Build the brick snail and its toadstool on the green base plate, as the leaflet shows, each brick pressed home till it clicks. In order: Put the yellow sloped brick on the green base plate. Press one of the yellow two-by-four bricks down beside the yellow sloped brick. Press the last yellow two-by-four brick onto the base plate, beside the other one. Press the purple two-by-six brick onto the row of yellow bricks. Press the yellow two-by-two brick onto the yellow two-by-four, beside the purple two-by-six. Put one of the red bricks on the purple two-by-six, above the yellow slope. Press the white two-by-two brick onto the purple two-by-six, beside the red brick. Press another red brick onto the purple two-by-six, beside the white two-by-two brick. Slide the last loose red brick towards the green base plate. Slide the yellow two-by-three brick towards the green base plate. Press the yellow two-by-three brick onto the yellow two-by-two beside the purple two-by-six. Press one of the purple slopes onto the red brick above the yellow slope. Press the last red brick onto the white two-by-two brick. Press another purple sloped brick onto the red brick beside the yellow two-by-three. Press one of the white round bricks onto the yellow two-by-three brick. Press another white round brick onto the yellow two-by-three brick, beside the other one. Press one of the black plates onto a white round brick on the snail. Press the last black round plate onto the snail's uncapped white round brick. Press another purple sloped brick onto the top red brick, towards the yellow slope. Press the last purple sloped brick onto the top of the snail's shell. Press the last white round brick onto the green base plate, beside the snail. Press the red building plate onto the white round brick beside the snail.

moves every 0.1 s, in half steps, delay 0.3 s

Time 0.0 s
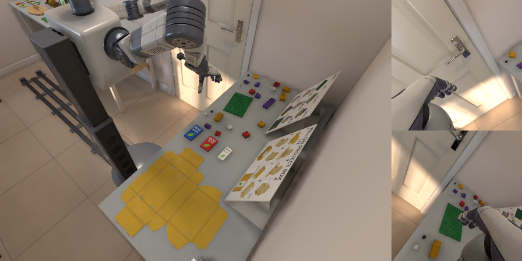C551 R514661454500600500564500577096t515488623i521606624m504606625r487607622l472604602e496553378 L502634546500600500436500423096t515512623i521394624m504394625r487393622l472396602e413612559

hold
B500500498
B500500494
B500500488
B500499481
B500499474
B500499469
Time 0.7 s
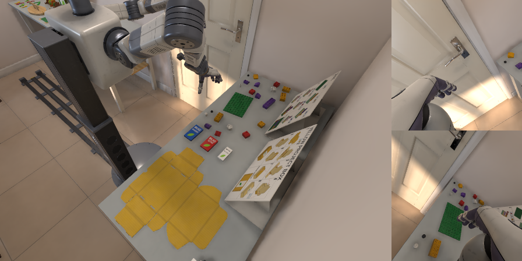C551 R514661452500600500565500576096t515488623i521606624m504606625r487607622l472604602e495553376 L503635544500600500435500424096t515512623i521394624m504394625r487393622l472396602e415612558

B500499463
B500499457
B500499451
B500499447
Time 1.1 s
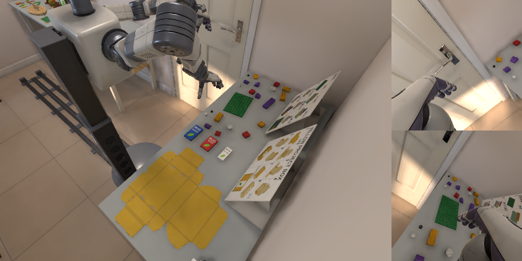C551 R514661440500600500572500569096t515488623i521606624m504606625r487607622l472604602e488553366 L512635532500600500428500431096t515512623i521394624m504394625r487393622l472396602e425612555

B501499442
B501498437
B500498434
B500498430
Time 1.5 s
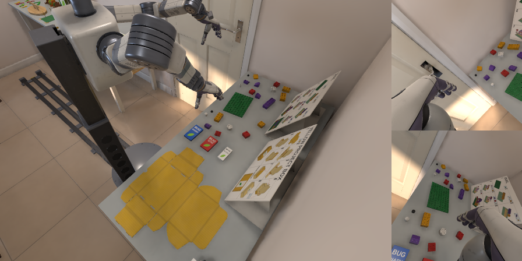C551 R512661420500600500582500557096t515488623i521606624m504606625r487607622l472604602e474553351 L524634511500600500418500443096t515512623i521394624m504394625r487393622l472396602e442612547

B501498425
B502498424
B501497422
B501497418
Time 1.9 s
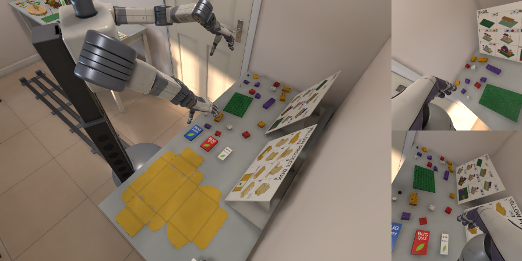C551 R503661393500600500592500538096t515488623i521606624m504606625r487607622l472604602e452553334 L535634480500600500408500462096t515512623i521394624m504394625r487393622l472396602e463612533

B502498417
B502498417
B502498416
B502498415
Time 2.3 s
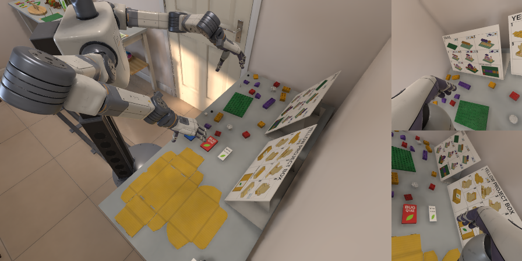C551 R485661363500600500599500511096t515488623i521606624m504606625r487607622l472604602e423553322 L540635437500600500401500489096t515512623i521394624m504394625r487393622l472396602e482612511

B502498415
B502498416
B502498419
B502499420
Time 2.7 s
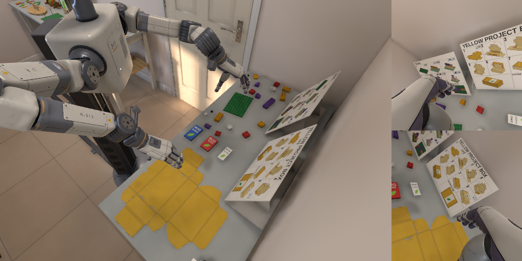C551 R465661343500600500599500489096t515488623i521606624m504606625r487607622l472604602e391553316 L535635403500600500401500511096t515512623i521394624m504394625r487393622l472396602e497612484

B503499421
B503499423
B502499427
B502499430
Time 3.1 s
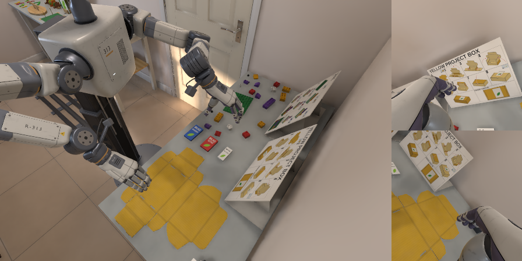C551 R438661327500600500594500465096t515488623i521606624m504606625r487607622l472604602e360553319 L521634369500600500406500535096t515512623i521394624m504394625r487393622l472396602e504612457

B502500434
B502500438
B501500443
B501500448
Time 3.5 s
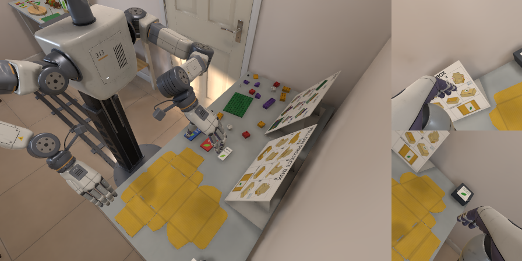C551 R413661319500600500584500446096t515488623i521606624m504606625r487607622l472604602e335553328 L502634342500600500416500554096t515512623i521394624m504394625r487393622l472396602e504612432

B501500453
B501500459
B501500465
B501500471
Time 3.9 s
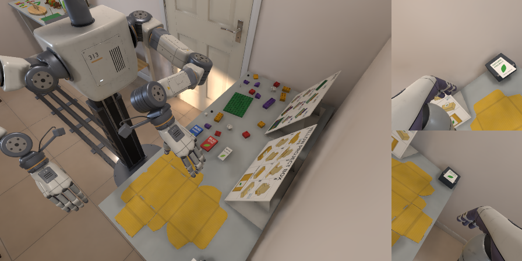C551 R391661317500600500573500432096t515488623i521606624m504606625r487607622l472604602e317553339 L483634324500600500427500568096t515512623i521394624m504394625r487393622l472396602e501612414

B501500477
B500500483
B500500489
hold
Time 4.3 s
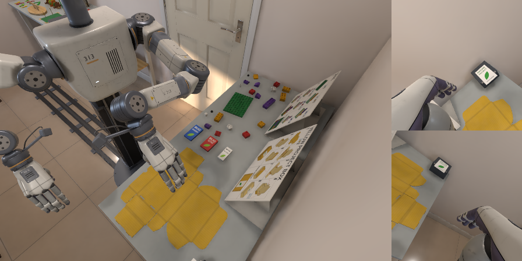C551 R381661318500600500568500426096t515488623i521606624m504606625r487607622l472604602e308553346 L474634318500600500432500574096t515512623i521394624m504394625r487393622l472396602e498612404

hold
hold
hold
hold
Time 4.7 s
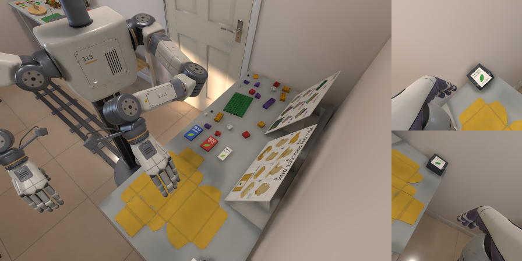C551 R379661318500600500566500425096t515488623i521606624m504606625r487607622l472604602e306553347 L471634316500600500434500575096t515512623i521394624m504394625r487393622l472396602e498612402

R499500498e504498507 Le499504498
Re506498508
hold
hold
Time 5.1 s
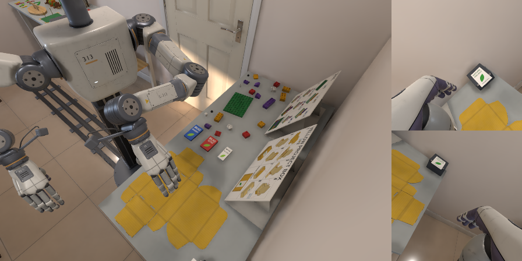C551 R379661318500600500566500425096t515488623i521606624m504606625r487607622l472604602e307553347 L471635316500600500434500575096t515512623i521394624m504394625r487393622l472396602e498613402

hold
hold
hold
Li501500500r500508501l500501501
Li502500500m501500500r500538496l502520507
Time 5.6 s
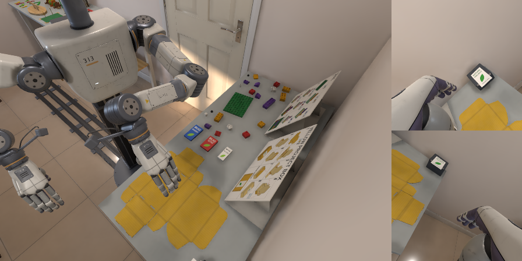C551 R379661318500600500566500425096t515488623i521606624m504606625r487607622l472604602e307553348 L471634316500600500434500575096t515512623i521394624m504394625r487393622l472396602e498613401

Lm502500500r502563471l505552498
Li502500500r502553450l507562471
Lr502526452l505541452
Lr501504473l502513464
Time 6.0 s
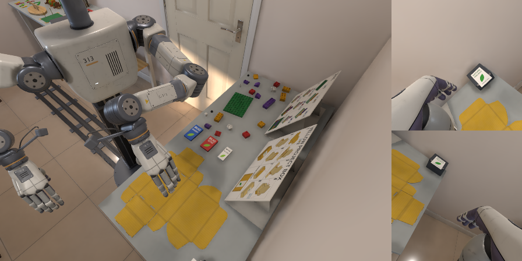C551 R379661318500600500566500425096t515488623i521606624m504606625r487607622l472604602e307553348 L471634316500600500434500575096t515512623i522395624m505394625r487420621l473409608e498613401

Ll500500483
hold
R502498499 L507494512t500489501i500515501m500512500r500500499l501499497e516490511
R505492495 L522482533t500488501e539470525
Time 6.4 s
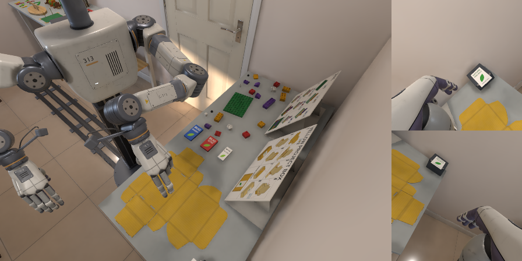C551 R379661318500600500566500425096t515488623i521606624m504606625r487607622l472604602e307553348 L471634316500600500434500575096t515512623i524395624m506394625r490460568l478462564e498613401

R510482488 L540466559t500486501i500512500m500512500e564444547
R517470482 L554454582500498500500t500488500i500511500m500512500l500500499e575430565
R523458475 L563448594502496501500t500487500i500512500m500512500e576442577
R527450470 L567446602502494499500t500488500i500510500m500512500e567466579
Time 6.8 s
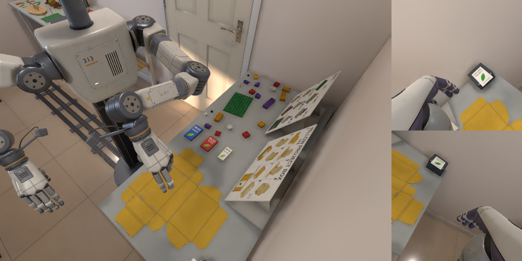C551 R380660317500600500566500425096t515488623i521606624m504606625r487607622l472604602e309551348 L474632320500600500434500575080t515502624i524409626m506405625r490460566l479461560e505607406

R531446465e538462513 L567446602502494499500t500496500m500505500e561464586
R534440460e578432518 L567444602502494499500t500497500i500502500m500505500e558442597
R531444463 L558452591502492499500t500502500m501500500e546438594
R526456474 L546464573502494499500t500494499i499504499m500504499r500500499e530456573
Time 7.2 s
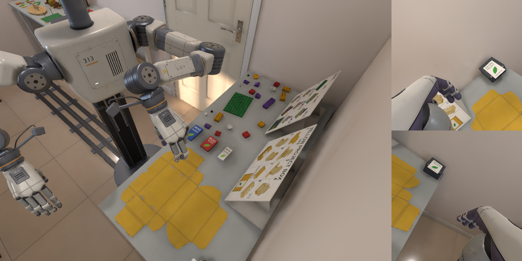C551 R384652311500600500566500425096t515488623i521606624m504606625r487607622l472604602e317541350 L486622339501600500431501573052t515487624i524421626m506419625r490460566l479461560e519598423

R522468481e535476516 L538476556504494499500t500497500i500501500m500502500r500500499e519468557
R514472479e513488512 L531476546t500492499i500504499m500505499l500500499e514466554
R513470477e500496506 L529474545502494499500t500501500i500498500m500500501r500500501l501500500e514472554
R515468477e495500505 L534474557502492499500t500501500m500499500l500500501e513484558
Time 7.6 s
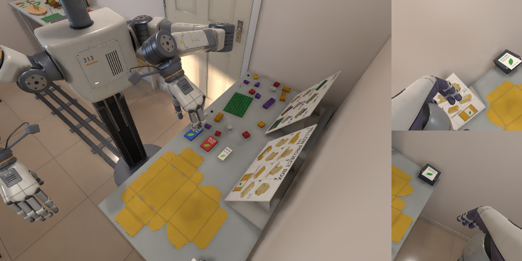C551 R391641305500600500566500425096t515488623i521606624m504606625r487607622l472604602e332530354 L498613358502600502428500569045t515484624i523424625m506423625r490460566l479461559e526588439

R520464479e484508500 L542472566502492499500l500500501e513482564
R524464480e463522492 L546470573502492499500e510472577
R523462477e449536484 L555466586503488497500e508474590
R517464478e450540480 L560464598503486497500e504488599
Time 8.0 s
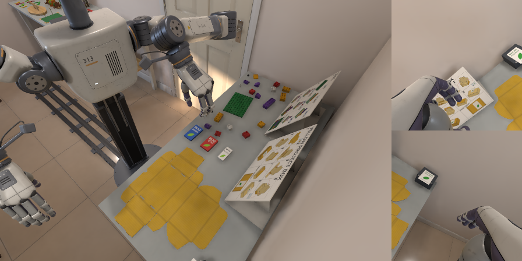C551 R393635300500600500566500425096t515488623i521606624m504606625r487607622l472604602e331530355 L504608367503600503425500566045t515483624i523423625m506423625r490460566l479461560e529584451

R513472483e463532483 L564464605505484497500e499486610
R510480488e478522488 L567468610505484497500e492488610
L568472614505482497500e489502607
L568478614507482498500e487516598
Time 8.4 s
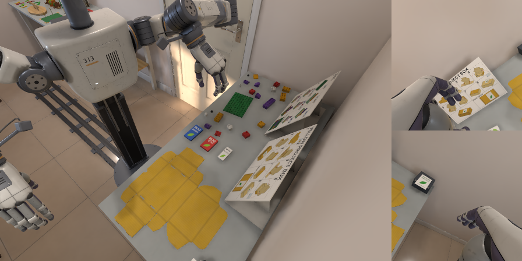C551 R398627296500600500566500425096t515488623i521606624m504606625r487607622l472604602e322537352 L517601388504600505419500559046t515483624i523423625m506423625r490460567l478461560e530580471

R502500501 L568482614507482498500e482522593
L566486612507482496500e480526588
L564494611507480496500e476530587
L563500615507480498500
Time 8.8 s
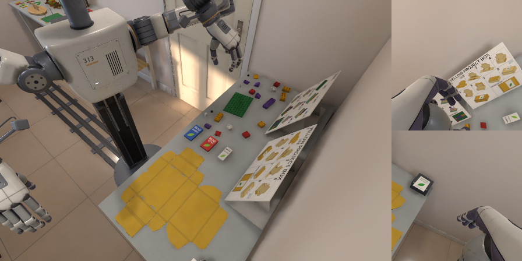C551 R399626295500600500566500425096t515488623i521606624m504606625r487607622l472604602e321538351 L529596408505599509413500550046t515483624i523423625m506423625r490460567l478461560e527582492

L563506615505480497500
L563512617505482497500
L561518615507482498500
L561522615507482498500
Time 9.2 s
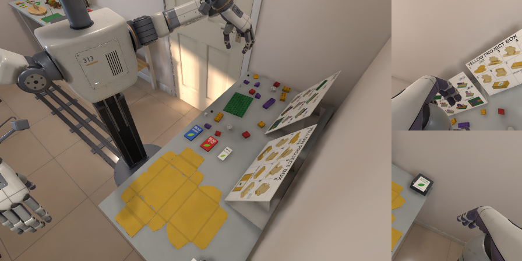C551 R399626295500600500566500425096t515488623i521606624m504606625r487607622l472604602e321538351 L542595431505599514407500537046t515483624i523423625m506423625r490460567l478461560e521589509

L560526614507482498500
L558530614507482498500
L558534614507482498500
L556538613505484497500
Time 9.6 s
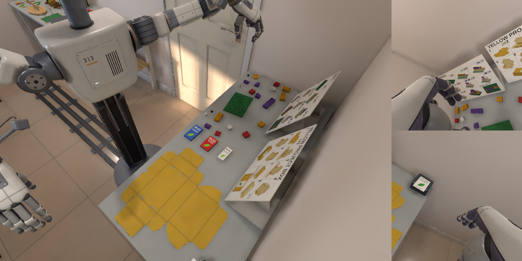C551 R399626295500600500566500425096t515488623i521606624m504606625r487607622l472604602e321538351 L554599455504598518403500525046t515483624i523423625m506423625r490460567l478461560e512596523

L556542613505486497500e450530544
L554544613504486499500e454528537
L554546613504486499500e458524532
L552548610504488499500e458516530
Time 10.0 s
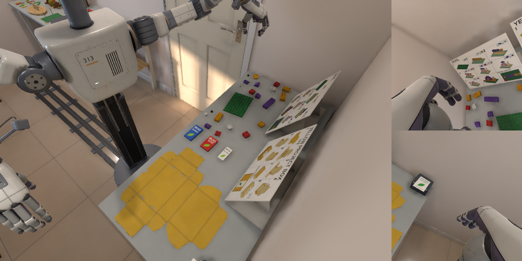C551 R399626295500600500566500425096t515488623i521606624m504606625r487607622l472604602e321538351 L566606479503598522401500514046t515483624i523423625m506423625r490460567l478461560e502602533

L554550611504490499500e464512525
L552550610504490499500e472514517
L552552610502492499500e477508514
L551554608502494499500e480508511
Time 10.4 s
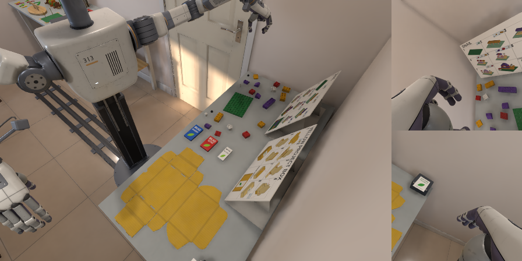C551 R399626295500600500566500425096t515488623i521606624m504606625r487607622l472604602e321538351 L576616501501597525400499505046t515483624i523423625m506423625r490460567l478461560e494606539

L550554605502494499500
L547548598
L539542584501498498500
L533536569501498498500
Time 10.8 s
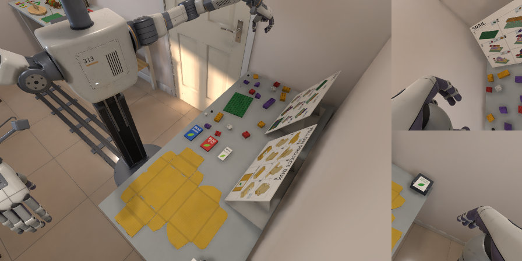C551 R399626295500600500566500425096t515488623i521606624m504606625r487607622l472604602e321538351 L587626524499596527400499500046t515483624i523423625m506422625r490460567l478461560e491607540

L527528553
L520520539
L511510520
hold
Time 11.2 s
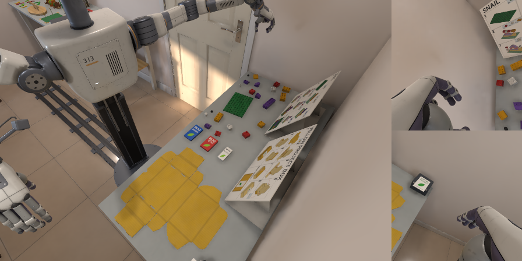C551 R399626295500600500566500425096t515488623i521606624m504606625r487607622l472604602e321538351 L594635541499596527400499497046t515483624i523423625m506422625r490460567l478461560e492607540

hold
hold
L500500500
hold
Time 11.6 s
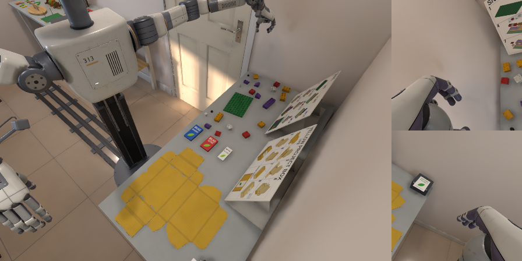C551 R399626295500600500566500425096t515488623i521606624m504606625r487607622l472604602e321538351 L596637545499596527400500497046t515483624i523423625m506422625r490460567l478461560e492606540

hold
hold
L501500498
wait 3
R500502500
R500506500 L500506500e501514498
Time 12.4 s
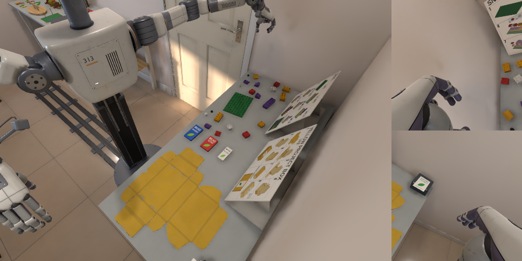C551 R399626295500600500566500425096t515488623i521606624m504606625r487607622l472604602e321538351 L596637544499596527400500497046t515483624i523423625m506422625r490460567l478461560e492606540

R500514500e498516499 L500514500e501520498
R500522500e498526499 L502524501e500526500
R500532500e498534499 L500530500e500530500
R500540500e500540500 L500538500e500540500
R500548500e502544499 L500548500e498546501
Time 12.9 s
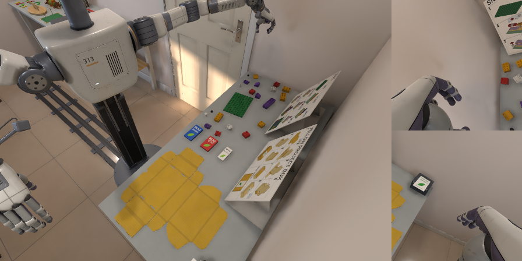C551 R399628295500600500566500425096t515488623i521606624m504606625r487607622l472604602e321541351 L596639545499596528400500497046t515483624i523423625m506422625r490460567l478461560e492610540

R500554500e505544497 L500556500e498546501
R500554500e505544497 L500554500e498546501
R500548500e502544499 L500548500e500544500
R500542500e500544500 L500542500e500544500
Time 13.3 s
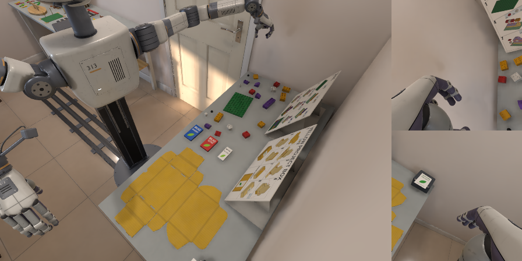C551 R399637295500600500566500425096t515488623i521606624m504606625r487607622l472604602e321549350 L596647544499596527400500497046t515483624i523423625m506422625r490460567l478461560e492618540

R500544500e500544500 L500544500e500544500
R500544500e500544500 L500544500e500544500
R500544500e500544500 L500544500e500544500
R500540500e498544501 L500540500e500544500
